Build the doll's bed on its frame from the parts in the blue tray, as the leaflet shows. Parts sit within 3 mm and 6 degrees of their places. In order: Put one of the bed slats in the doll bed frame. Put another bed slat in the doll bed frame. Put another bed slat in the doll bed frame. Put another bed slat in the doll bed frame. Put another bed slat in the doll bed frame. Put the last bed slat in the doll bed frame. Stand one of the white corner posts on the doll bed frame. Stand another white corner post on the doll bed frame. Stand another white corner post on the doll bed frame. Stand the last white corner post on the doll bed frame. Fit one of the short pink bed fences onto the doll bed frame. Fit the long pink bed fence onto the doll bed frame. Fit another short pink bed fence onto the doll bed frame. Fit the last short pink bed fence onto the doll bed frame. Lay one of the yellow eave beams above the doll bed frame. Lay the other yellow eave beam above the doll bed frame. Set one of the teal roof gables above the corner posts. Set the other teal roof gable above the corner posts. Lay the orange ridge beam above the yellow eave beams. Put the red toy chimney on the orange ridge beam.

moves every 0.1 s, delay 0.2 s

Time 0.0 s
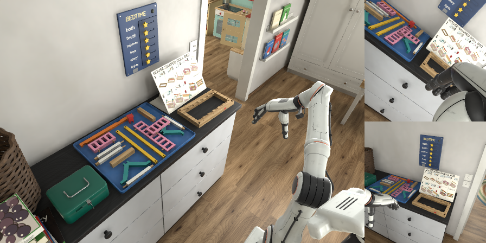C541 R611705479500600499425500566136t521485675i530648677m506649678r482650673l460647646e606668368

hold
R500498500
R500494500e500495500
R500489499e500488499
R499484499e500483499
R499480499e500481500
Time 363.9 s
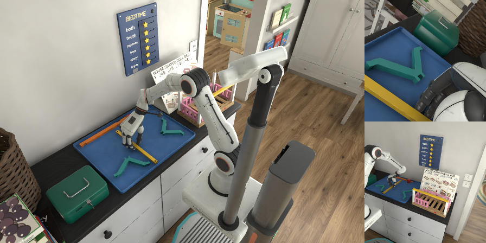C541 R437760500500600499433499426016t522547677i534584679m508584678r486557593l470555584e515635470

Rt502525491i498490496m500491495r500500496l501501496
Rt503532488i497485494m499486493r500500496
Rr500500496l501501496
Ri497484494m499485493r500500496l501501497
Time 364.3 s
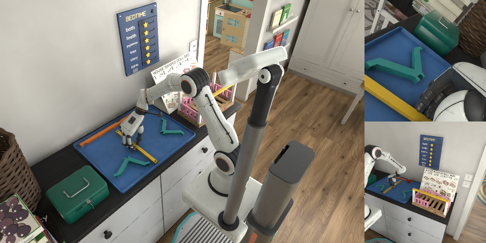C541 R437760500500600499433499426012t522550676i534583678m509583678r486557590l470556581e515635470

Rr500501496l501501497
Rr500501496l500501497
hold
R501495500r500501496l500501497
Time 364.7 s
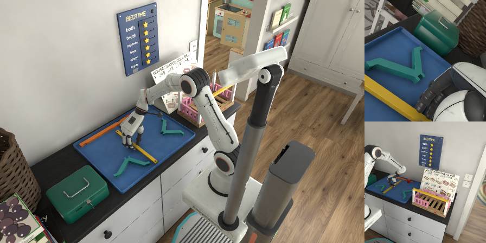C541 R437760500500600499433499426012t521550676i534583678m509583678r486558585l470557577e515635470

R501488500
R501481500r499501497l500501497
R501478500
R501479500r499502498
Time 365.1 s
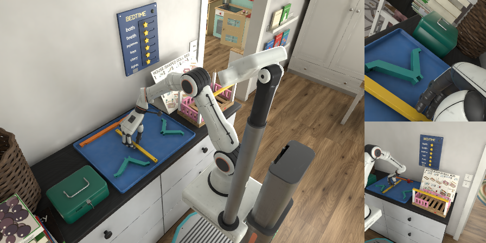C541 R437757500499600500433499426012t521550676i534583678m509583678r486559581l470559574e516634470

R501484500
R501490500
hold
R501498499
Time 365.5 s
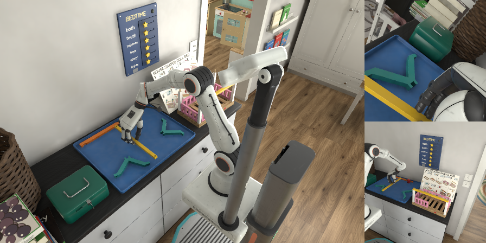C541 R437750500499600500433499426012t521550676i534583678m509583678r485560579l469559572e519631467

hold
hold
R505489504500502500500
R510479510500505499500
R521473521501510499500
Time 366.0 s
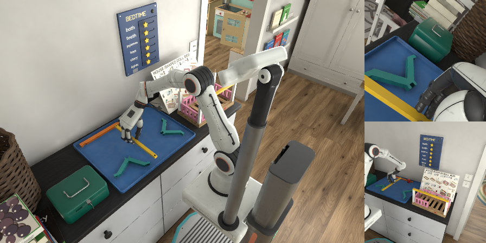C541 R438749500500600499432499426012t521550676i534583678m509583678r485560579l469559572e519631467

R530473529501515500500
R536471535502518500500
R539471537502519500500
R539471536502518500500
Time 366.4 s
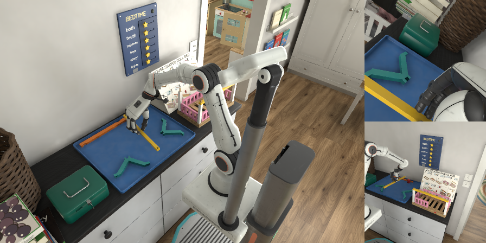C541 R447737510500600501420500440012t521550676i534583678m509583678r485560579l469559572e527626464

R538471536503518499500
R537469537504519499500
R537469538504519500500
R537471539504518500500
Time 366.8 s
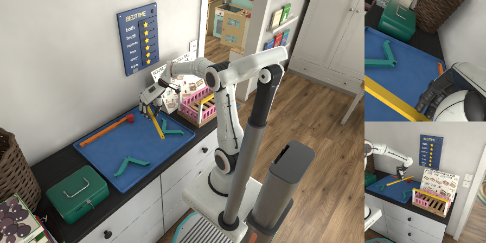C541 R464725527500600504406501465012t521550676i534583678m509583678r485560579l469559572e539621459

R536473541503518500500
R536474543503519500500
R536478544502519500500
R536482544501519501500
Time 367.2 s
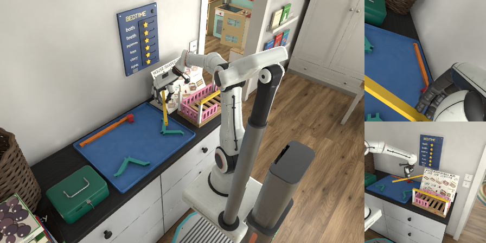C541 R479713545500600508400501493012t521550676i534583678m509583678r485560579l469559572e546618455

R537485546500518501500
R538488547500518500500
R538491546499518500500
R538492546499519501500
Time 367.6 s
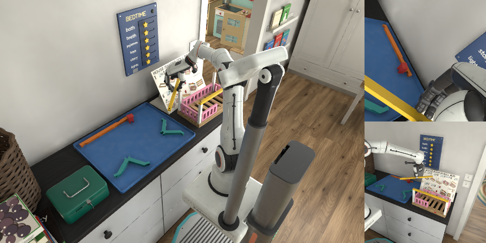C541 R495705565501600507402499521012t521550676i534583678m509583678r485560579l469559572e550619459

R539492547499519501500
R539492547499518501500
R539492546499518501500
R538492544499518501500
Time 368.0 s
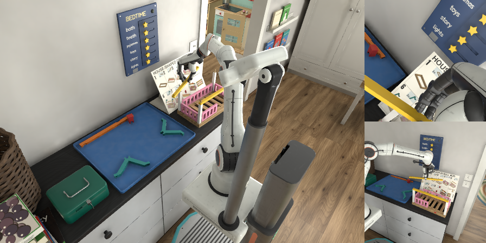C541 R512702585500600503412499547012t521550676i534583678m509583678r485560579l469559572e552623469

R534494540500517501500
R526505530501513500500
R515517518502508500500
R506521508
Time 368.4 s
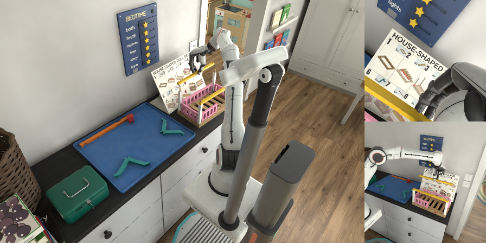C541 R528700604498600500427499568012t521550676i534583678m509583678r485560579l469559572e556630481

R501517501
R498509498
hold
R499499498
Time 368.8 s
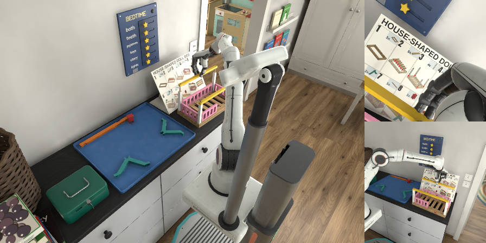C541 R531708607498600501431498572012t521550676i534583678m509583678r485560579l469559572e557632484

hold
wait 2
R499498498
hold
R499498498
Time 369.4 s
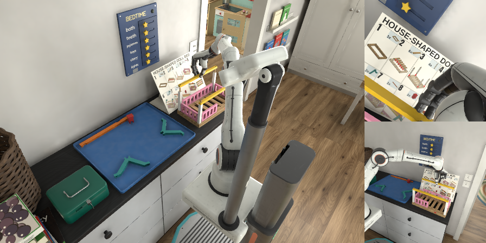C541 R530708607498600501430498572012t521550676i534583678m509583678r485560579l469559572e557632484

hold
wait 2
R500498497502501500500
R500498496503501499500
R500498496503500499500
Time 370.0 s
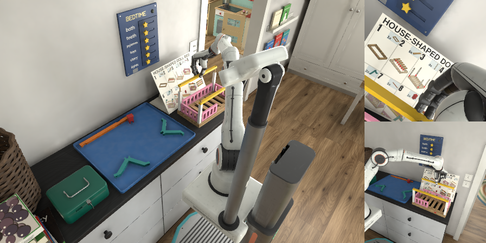C541 R530708607498600501430498572012t521550676i534583678m509583678r485560579l469559572e557632484

hold
hold
R500498498
hold
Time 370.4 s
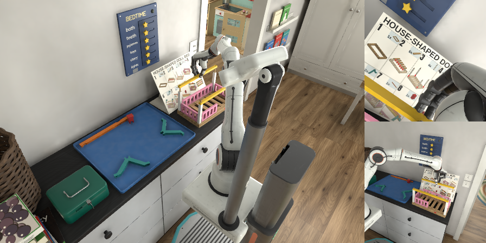C541 R530708607499600505431496572012t521550676i534583678m509583678r485560579l469559572e557630481

R501499498
R501500499
R501501499
hold
R500500498
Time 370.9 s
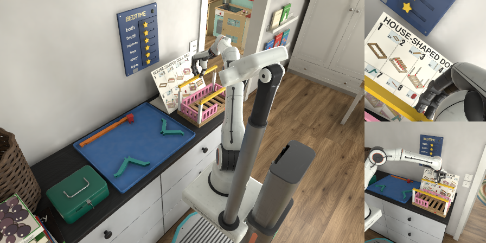C541 R530708607499600505431496572012t521550676i534583678m509583678r485560579l469559572e557630481

R500500498t505530489r500501500
R500500498
R500500499
R500501499
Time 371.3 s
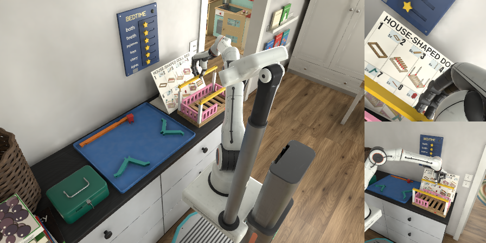C541 R530709607499600505431496572012t522550676i534583678m509583678r486561579l469559572e557630481

R500501498
hold
hold
R500495499
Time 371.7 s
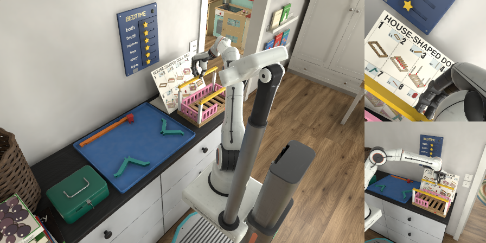C541 R530710607499600505431496572012t522550676i534583678m509583678r486561580l469559572e557630481

R500492499
R500493498
hold
hold
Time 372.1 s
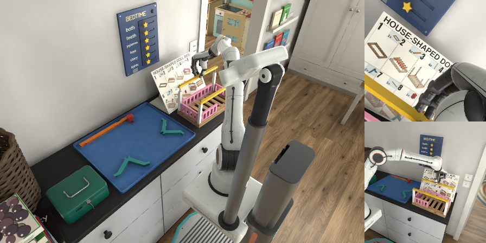C541 R530708607499600505431496572012t522550676i534583678m509583678r486561580l469559572e557630481

hold
R500498499500499500500
R500498500500498501500
hold
hold
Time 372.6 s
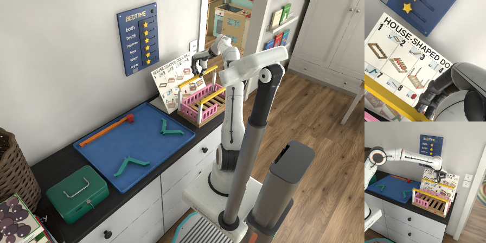C541 R530708607499600505430496571012t522550676i534583678m509583677r486561580l469559572e557630481

hold
hold
hold
R501499498
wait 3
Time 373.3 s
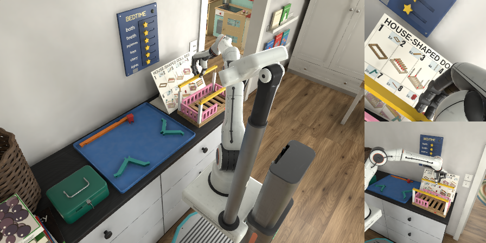C541 R530708607498600505430496571012t522550676i534583678m509583677r486561580l469559572e557631482

R500500498
R500501498
R500501498
R500500498t503530489
R500500498
R500500499
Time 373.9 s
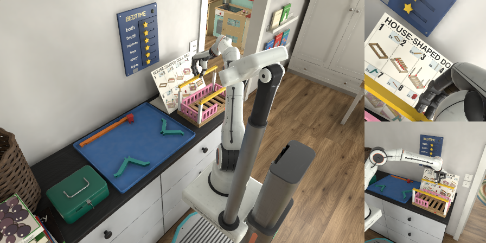C541 R530708607498600505430496571012t522550676i534583678m509583677r486561580l469559572e557631482

R500500499
R500501499
R501501498
R501501498
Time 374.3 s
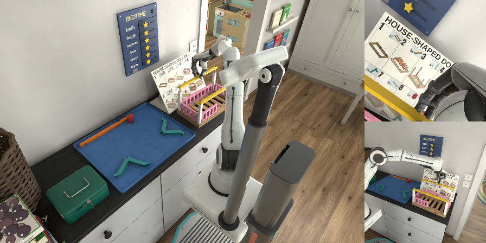C541 R530709607498600505430496571012t522550676i534583678m509583678r486561580l469559572e557631482

hold
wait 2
R499499499
R498500499
hold
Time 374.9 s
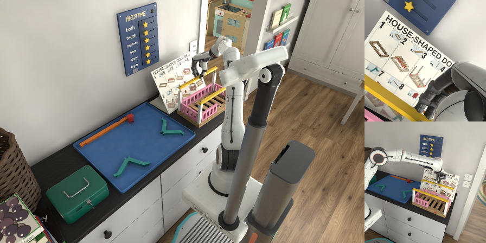C541 R531710607498600505430496571012t522550676i534583678m509583678r486561580l469559572e557631482

R500499499499500500500
R500499499
R500500499500500501500
hold
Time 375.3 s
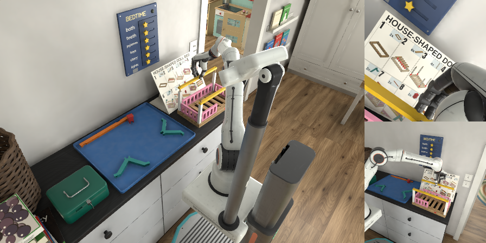C541 R530710607498600504430496571012t522550676i534583678m509583678r486561580l469559572e557631483

R501499498
R500499498499500501500
R500500499
R501502499
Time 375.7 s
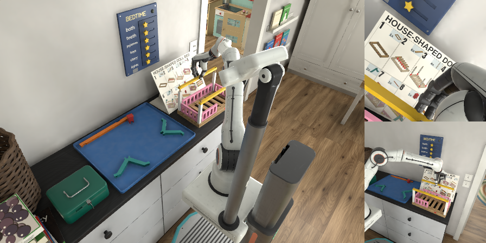C541 R530711607497600504430495571012t522550676i534583678m509583678r486561580l469559572e557631483

R501503498
R500504498
R500504499
R500504499
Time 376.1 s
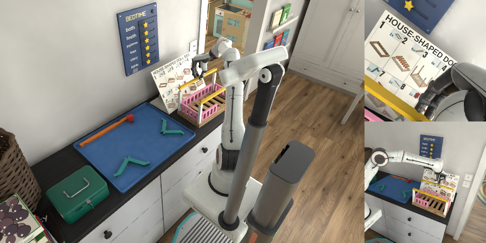C541 R530712607497600503430496571012t522550676i534583678m509583678r486561580l469559572e557632484

R500504498
R500505498
R500504498
R500503499
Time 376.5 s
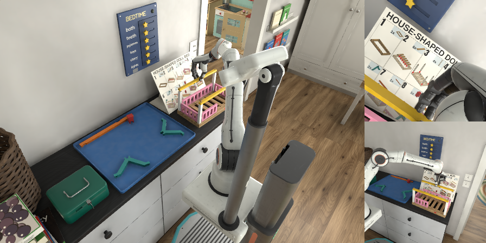C541 R530715607497600503430496571012t522550676i534583678m509583678r486561580l469559572e557632484

R500501499
R500500498
hold
hold
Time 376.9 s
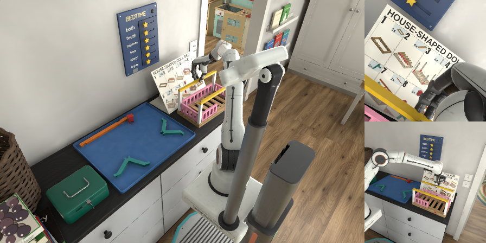C541 R530716607497600503430496571012t522550676i534583678m509583678r486561580l469559572e557633485

Rt502520494i498490497m500491496
Rt500505499i500498499m500498499
Rt500499500i500501500m500501500
Rt500499500i500501500m500501500
Rt500498500i500502500m500501500
Rt500498500i500502500m500502500
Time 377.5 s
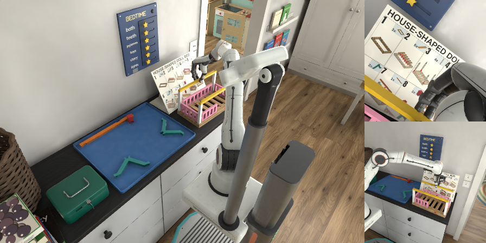C541 R530716607497600503430496571015t522548677i534584678m509584678r486561580l469559572e557632484

Rt500496500i500505500m500505500r500499502l500499502
Rr500498506l501496504
Rr500498505l500499506
Rr500498509l501499504
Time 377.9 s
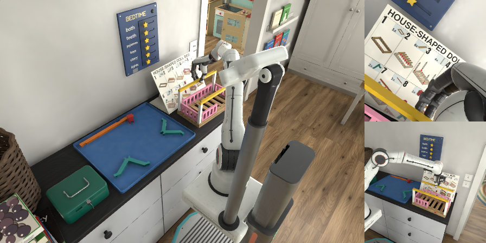C541 R530717607497600503430496571021t521545677i534587678m509587678r486560580l469559573e557633484

Rl500501505
Rr500499507
Rr500500503l500500502
Rr500500502l501500502
